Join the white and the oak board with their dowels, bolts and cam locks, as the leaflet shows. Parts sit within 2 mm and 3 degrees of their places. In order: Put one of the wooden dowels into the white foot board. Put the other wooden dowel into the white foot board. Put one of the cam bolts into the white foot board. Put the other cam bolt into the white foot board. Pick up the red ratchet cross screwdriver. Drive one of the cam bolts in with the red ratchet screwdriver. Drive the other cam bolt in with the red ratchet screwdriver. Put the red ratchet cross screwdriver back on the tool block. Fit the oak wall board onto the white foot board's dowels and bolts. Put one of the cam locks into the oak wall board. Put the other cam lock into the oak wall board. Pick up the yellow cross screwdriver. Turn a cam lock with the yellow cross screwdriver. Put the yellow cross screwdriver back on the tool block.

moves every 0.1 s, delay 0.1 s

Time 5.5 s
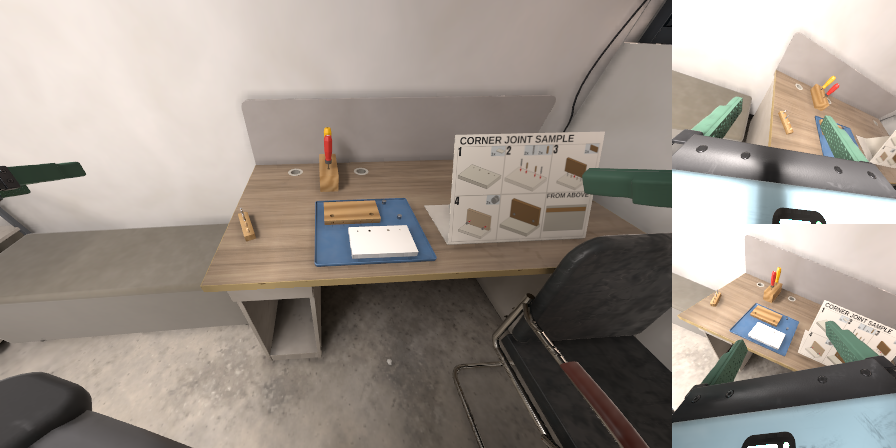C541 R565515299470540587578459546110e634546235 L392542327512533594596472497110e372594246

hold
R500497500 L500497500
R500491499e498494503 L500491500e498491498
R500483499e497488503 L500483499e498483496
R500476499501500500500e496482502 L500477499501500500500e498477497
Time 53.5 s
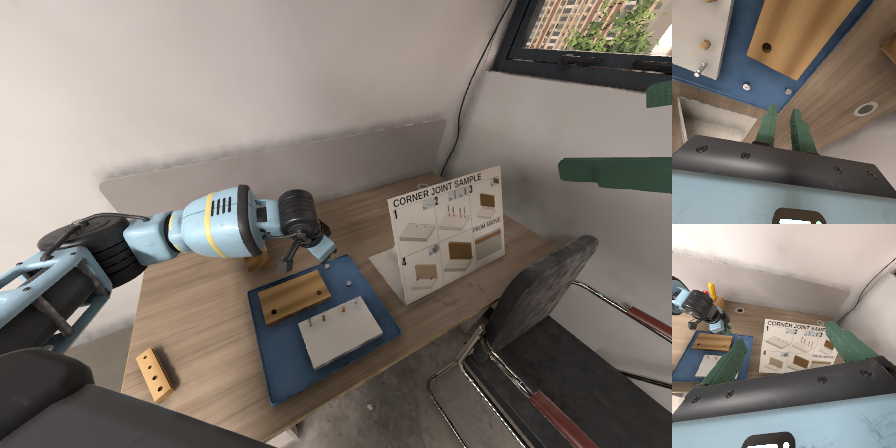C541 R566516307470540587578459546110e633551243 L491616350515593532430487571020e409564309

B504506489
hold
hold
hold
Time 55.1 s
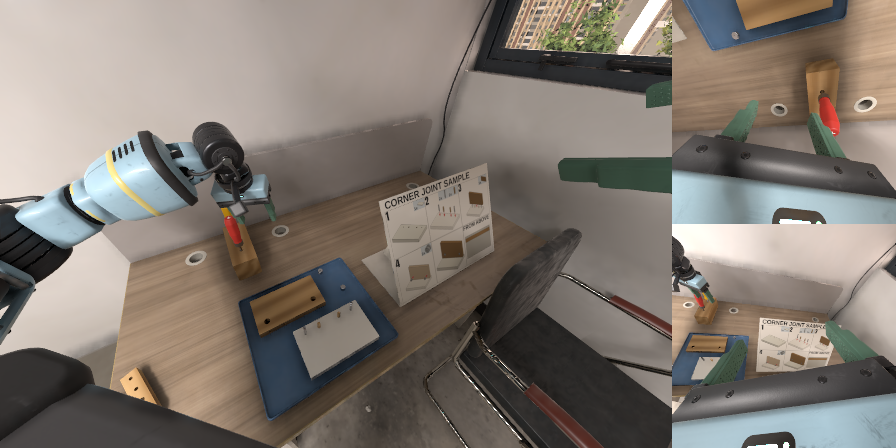C541 R566516307470540587578459546110e633551243 L447592363504598522401507486070e389553300

L457492509485476500500
L472502505490484501500
L487510503496493501500
L496509501499498501500
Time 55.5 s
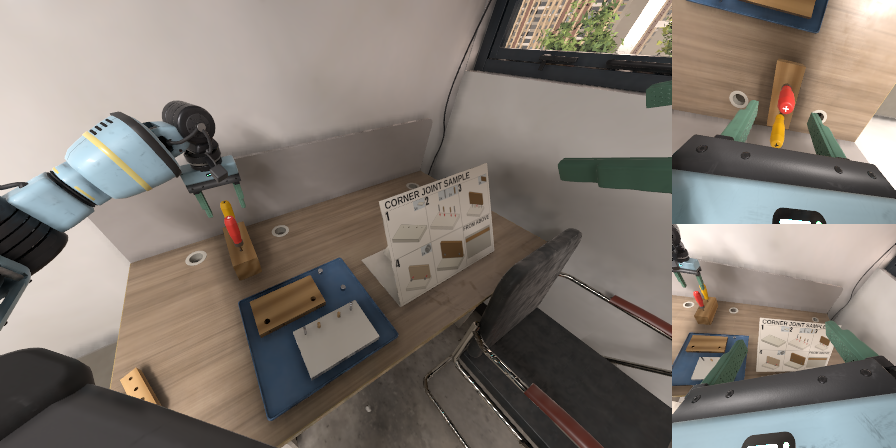C541 R566516307470540587578459546110e633551243 L429589367501600501413501451070e390551301

hold
hold
hold
hold
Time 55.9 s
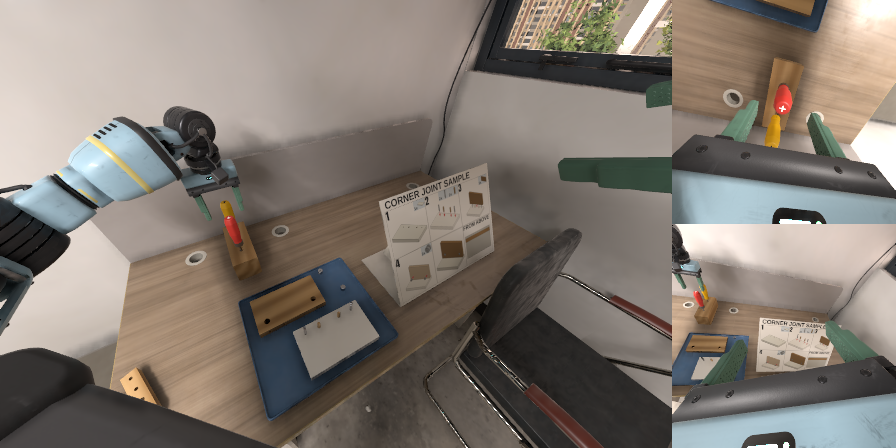C541 R566516307470540587578459546110e633551243 L428592367500600500413500450070e390551301

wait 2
L500512502
L501524503499501501475
L501532502
L500532501
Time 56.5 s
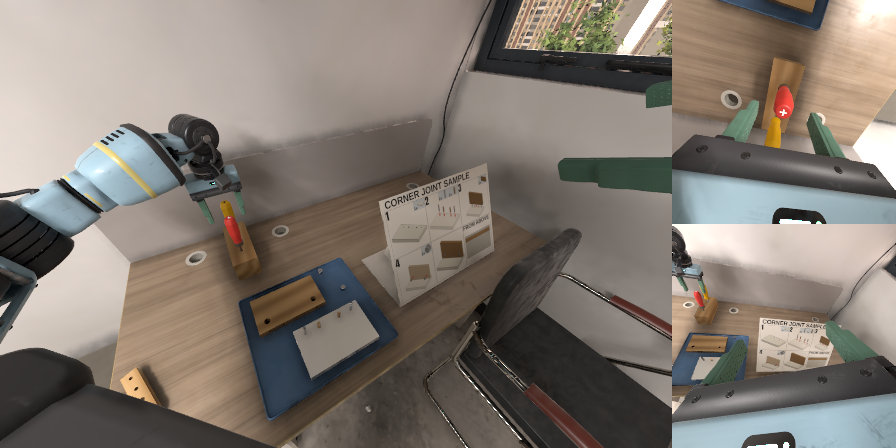C541 R566516307470540587578459546110e633551243 L428597367500600499413499450061e390553302

L499533500
L499531500
L500524500
L501517500
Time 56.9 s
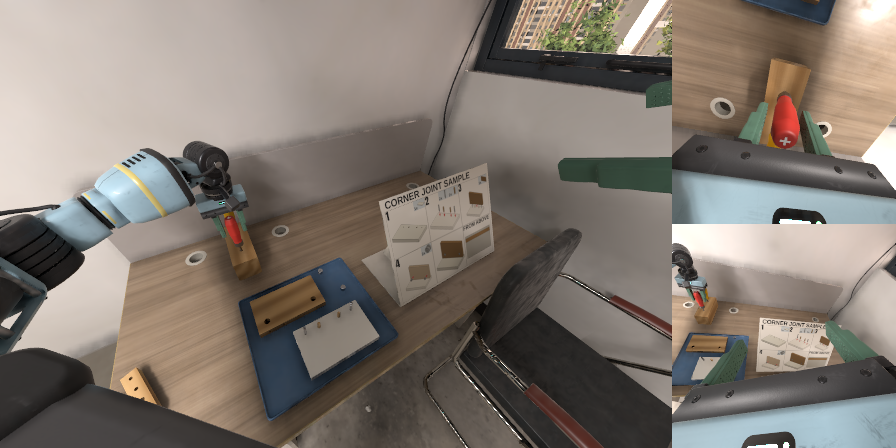C541 R566516307470540587578459546110e633551243 L428611368499600499413499451045e391559301

L501512500
L500510500
L500506500
hold
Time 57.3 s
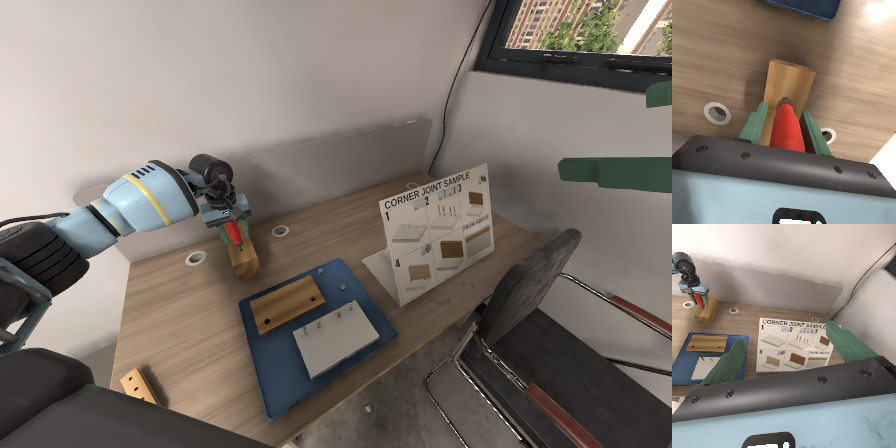C541 R566516307470540587578459546110e633551243 L428617368500600499413499451045e391561301

L499503500500500500460
L499503500500500500460
L500503499500500500460
hold
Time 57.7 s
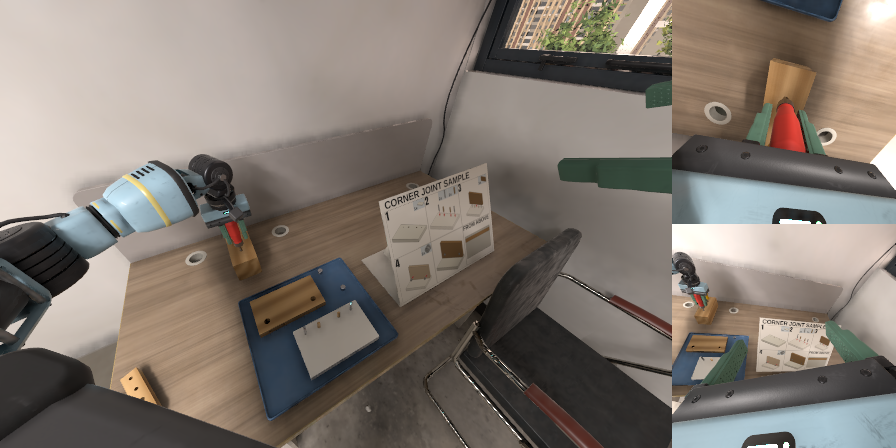C541 R566516307470540587578459546110e633551243 L428617368500600499413500451027e391561301

hold
hold
R493512504498499500460 L500489500
R486526507497498501460 L500475500
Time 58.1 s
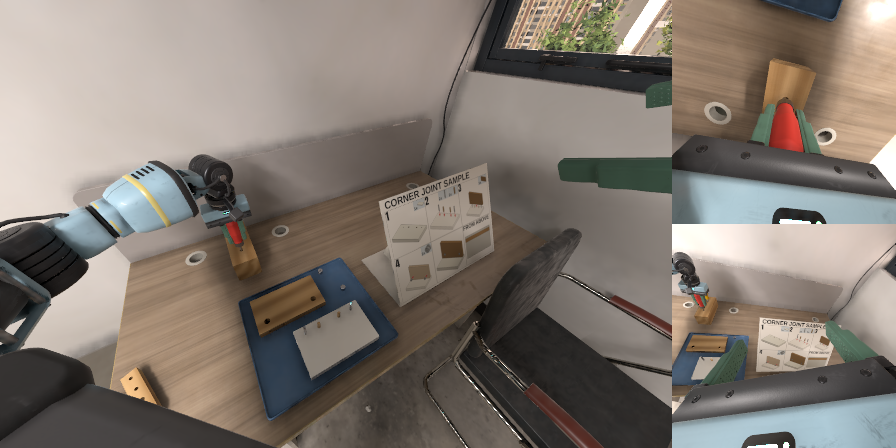C541 R566517308470540587578459546110e633551243 L428617367499600499413499451027e391561300

R479540511495496502460 L500461500
R474549513494495502460 L503457498501496500500
R471553513493495501460 L511464494504484499500
R471553513493496501460 L521476489507472497500
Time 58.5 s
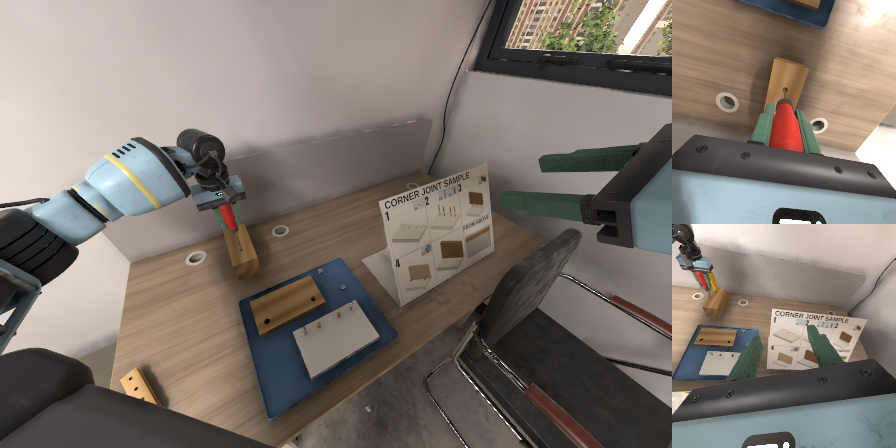C541 R556535313464546581576464554056e630559246 L430600367500600501416500446027e390556301

R473550512493496502460 L526487486508465495500
R475547510493496502466 L529494484509462494500e492501494
R475546507494496501500 L530497484509460492500
R475546504494496501500 L531497484508459490500
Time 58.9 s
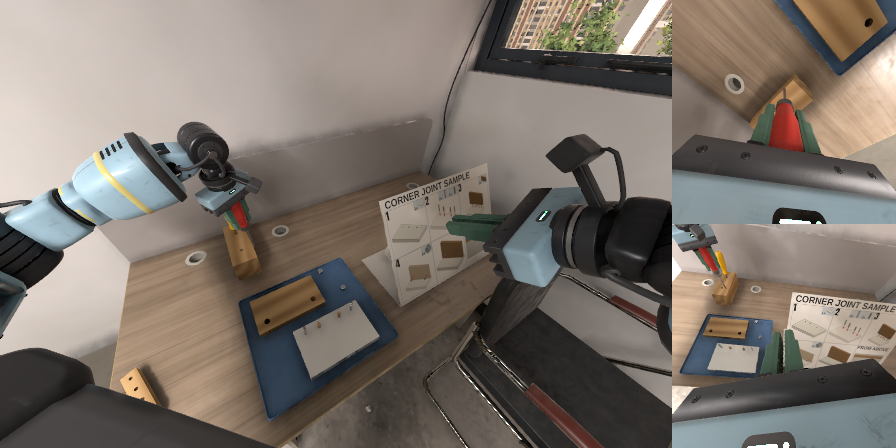C541 R544557318458554573573472562000e624571249 L441595360502599515456515411027e387555299

R475545502494496502500 L530498483506459490500
R474545498494496501500 L531498483504459489500e509512504
R473545495494496501500 L533497483503458488500
R474544491494497501500 L533498482501458488500
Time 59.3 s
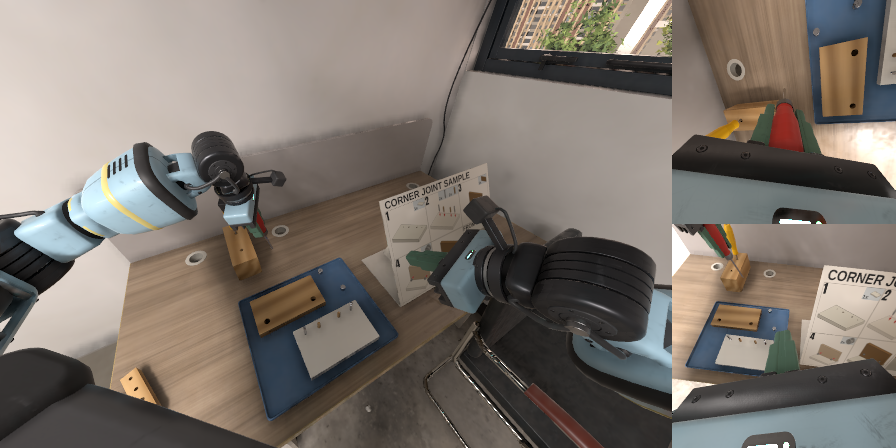C541 R533578318453560565570479569000e618583250 L455594353505596526519525405027e388559299

R474545487493497501500 L535499481498456487500
R473546485493496501500e487521493 L536498482496455487500
R471548483494496502500e486522492 L537498481494454488500
R470548481493496502500e484524491 L538499480492453489500
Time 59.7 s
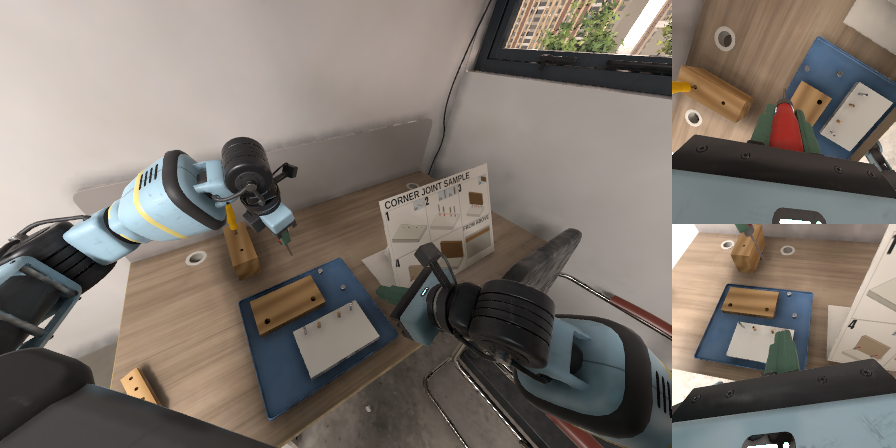C541 R521598313449565556566488574000e611593248 L471593345505596526577513438027e398564304

R470548481493496501500e482524491 L538500480491452490500
R472547483494496501500 L538498481491451491500
R475545484494497501500 L538499481491451493500
R480540487495497501500 L538499480491452494500e542505507
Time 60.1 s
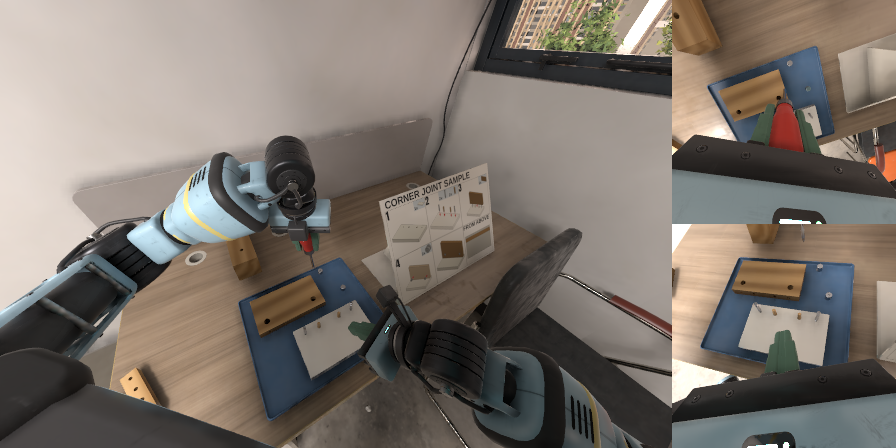C541 R508619305445569546562497578000e604603244 L487592336503599515600496505027e415569309

R489532492 L537499481492453496500e537497506
R495524496 L536498481492453497500e533491506
R499513499 L535500482493456498500e527484506
L530504485494462499500e519479506
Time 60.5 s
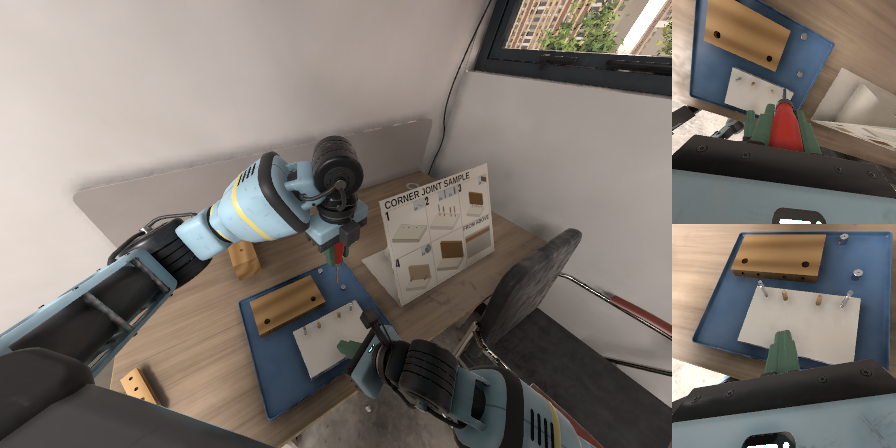C541 R504633302443570543560500580000e600608239 L504592328501600504571496570027e432569312

L519511491496475499500e507484504
R500500500499500500500 L508518496498488499500e499493502
L501513499e496498501
hold
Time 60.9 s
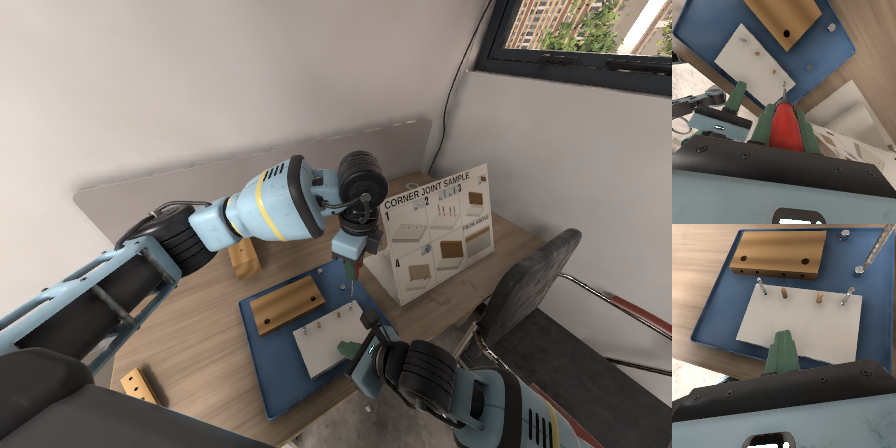C541 R504633302443571542560500580000e600608239 L511598325501600499546500589027e436563314

L500500500500500500500
hold
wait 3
R500506504 L500505499500492500500e497495501
R500511507501500500500 L501510499500484499500e495495501
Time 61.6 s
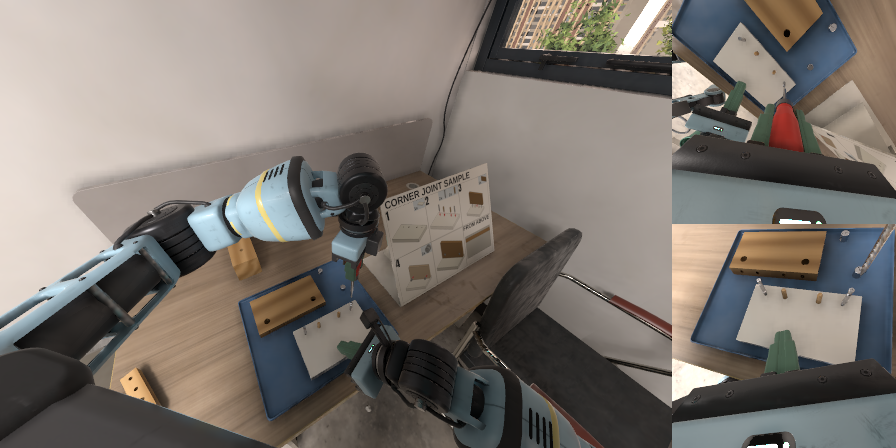C541 R504633302443571542560500580000e600608239 L511598325501600499546500589027e436562314

R500512505 L501511500500484499500
R500511502 L500510500500489499500
L500509500500494499500
R501509499 L500508500
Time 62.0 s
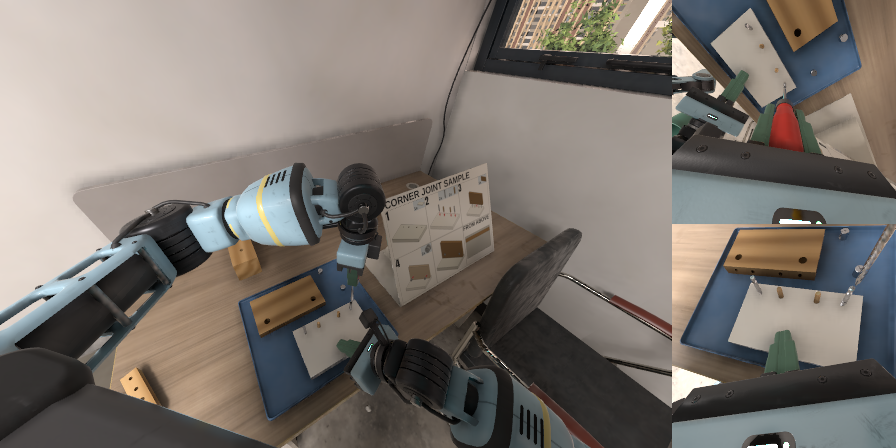C541 R503636304443569544560499580000e599609239 L511603324502600500527500596027e434562314

L500508501
L500511501500504501500
L500512501499524501500
L499512501499546501500
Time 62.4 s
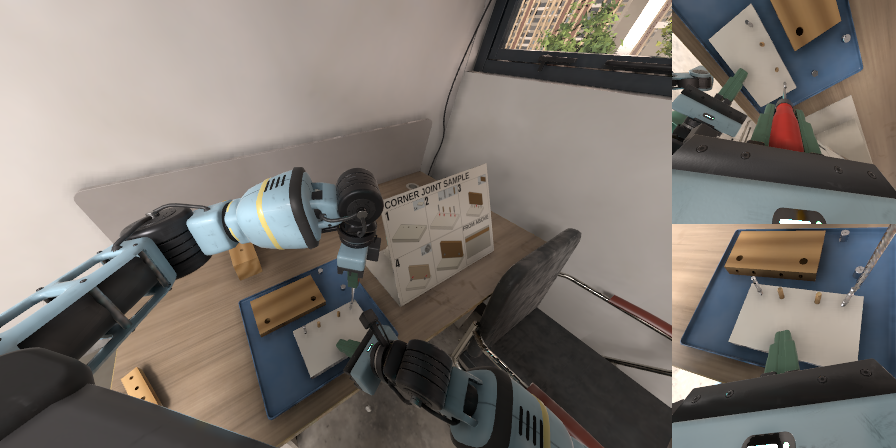C541 R503636305442569544560499580000e599609239 L511604325503600500527499596027e434563315

L498512501500556502500
L498512500500559502500
L499512501499559502500
L498512501499558501500
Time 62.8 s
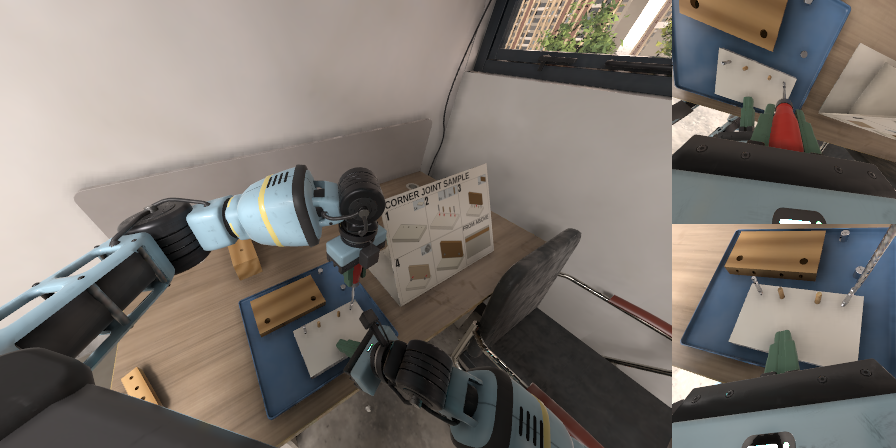C541 R503636305442569544560499580000e599609239 L511604325502600499586499551027e435561315

L498512501499558501500
L498512501500558501500
L499512501500559502500
L498512501500558502500
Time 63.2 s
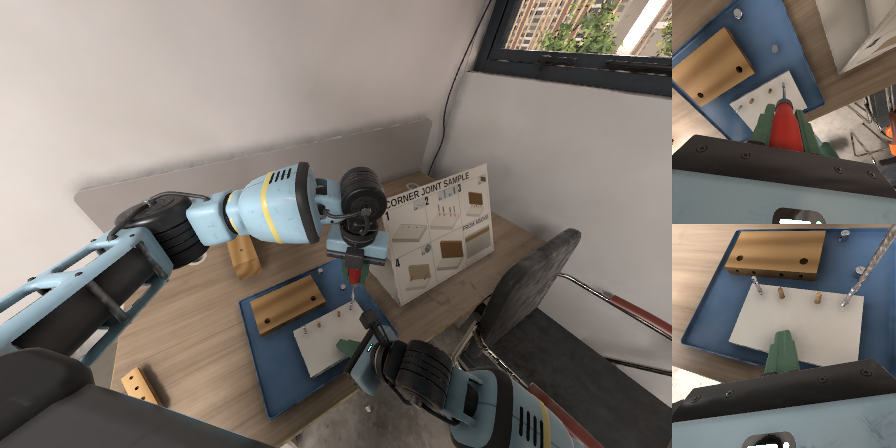C541 R503636305442569544560499580000e599609239 L511604325500600499594499467027e435558316

L498512501499558502500
L498512501499559501500
L499513501499559501500
L498513502500559502500
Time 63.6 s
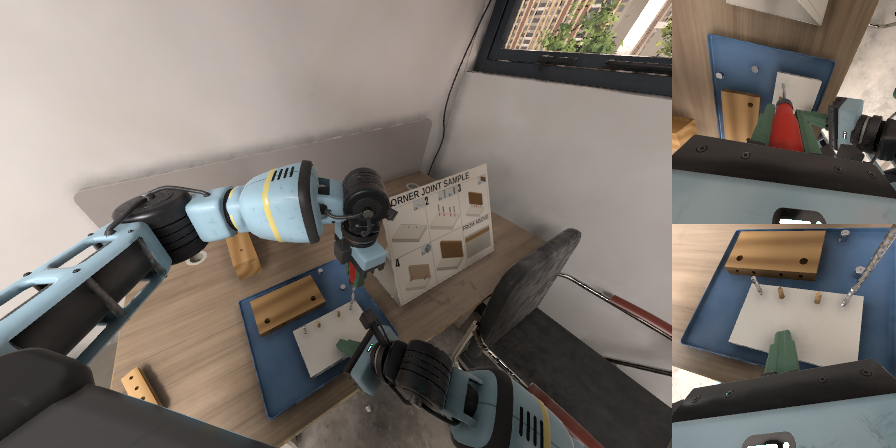C541 R503636305442569544560499580000e599609239 L511604325499600500536500407027e435555316

L499513502500558502500
L499513502499558502500
L498513501499558502500
L498513501500559501500
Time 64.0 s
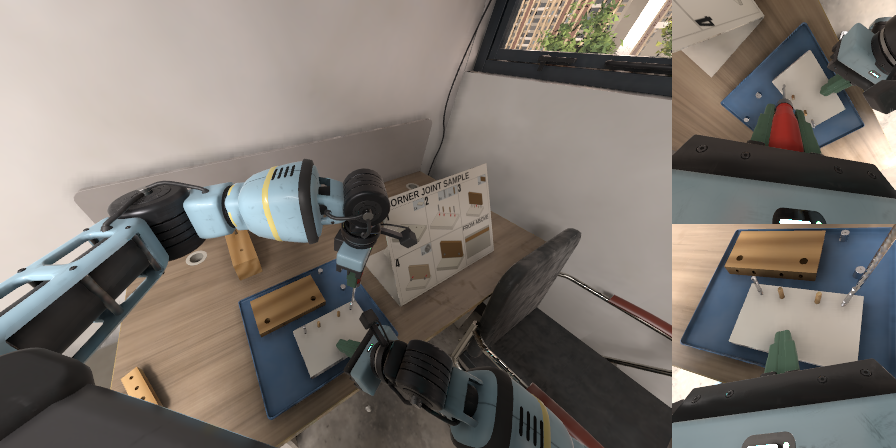C541 R503636305442569544560499580000e599609239 L511604325499600502451501413027e435553316

L499513501500559501500
L499513502499558502500e498498500
L499513502499558502500
L499513501500558502500
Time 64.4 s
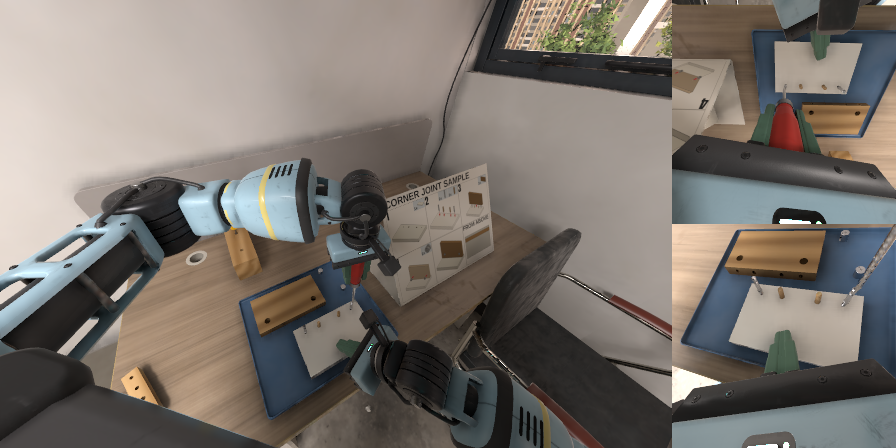C541 R504636305442569544560499580000e599609239 L511604325501600503402501482027e434551317

L498513501500559502500
L498513501500558502500
L499514501500558502500
L499514501500554502500
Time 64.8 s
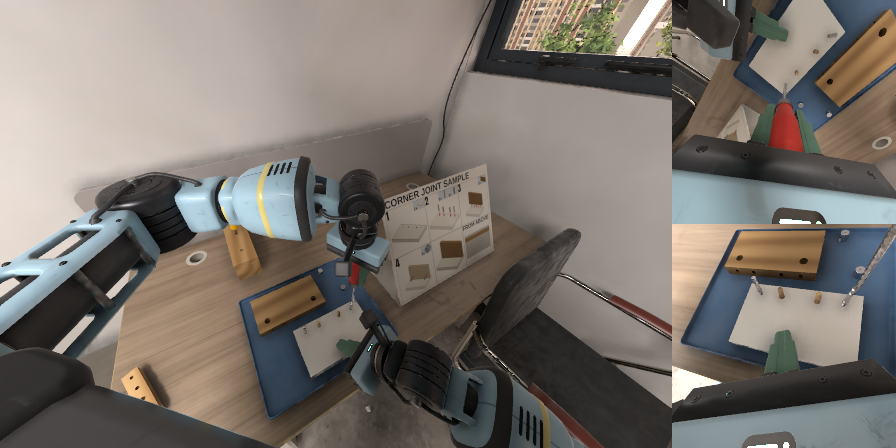C541 R503636305442569544560499580000e599609239 L511604325502600502423500563027e433550317

L498514501499534501500
L498514501499513501500
hold
hold
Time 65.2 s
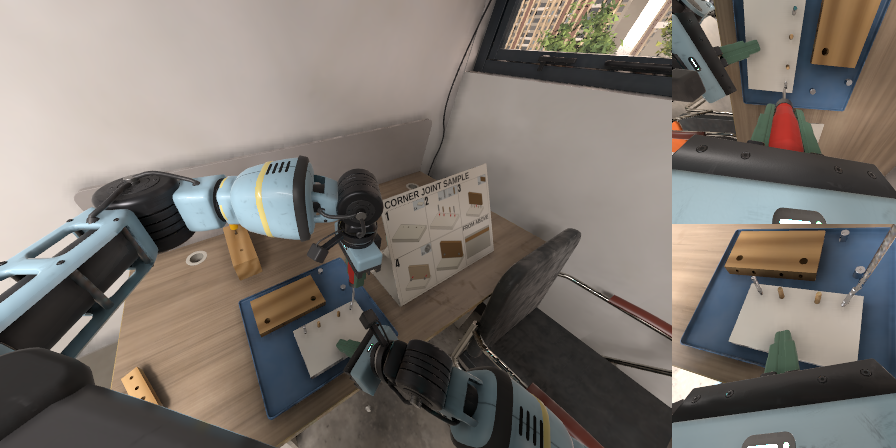C541 R503636305442569544560499580000e599609239 L511604325503600501464500593027e433549317

L498513501499477501500
L498513501499453501500
L498514501499444500500
L498514501499442500500
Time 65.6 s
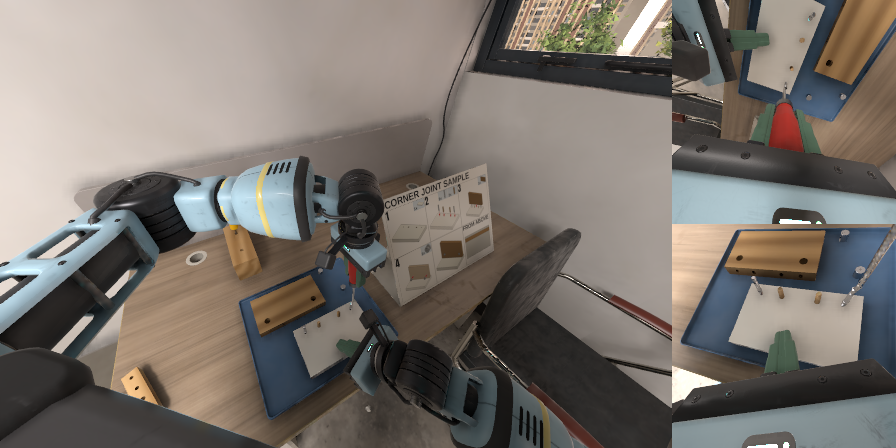C541 R503636305442569544560499580000e599609239 L511604325503600502434500575027e433550317

L498513501499443500500e502506500
L498513501499442501500e503505500
L497513501499442501500
L497514501499442500500
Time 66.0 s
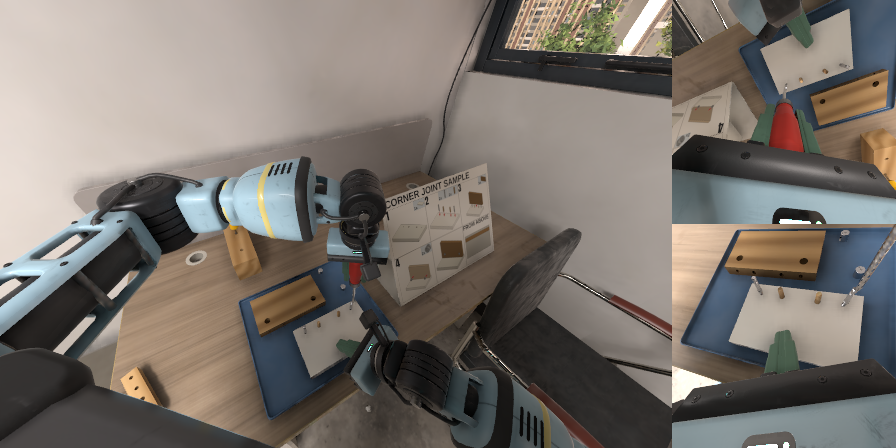C541 R503636305442569544560499580000e599609239 L511604325501600503400501498027e434550317

L498514501500443500500
L498514501499443501500
L498514500499442501500
L498514500499442501500
